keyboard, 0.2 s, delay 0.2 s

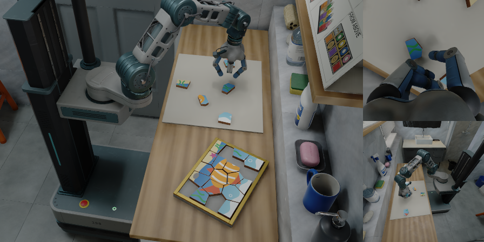R 217 977 1270, -4 100 0, 13 0 99, 0, tips 0 22 127, 30 0 158, 0 -18 94, -30 0 158. Base. Camera 1047, 1 71 71, 100 -2 0

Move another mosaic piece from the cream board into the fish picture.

> d8 f2 w46 q3
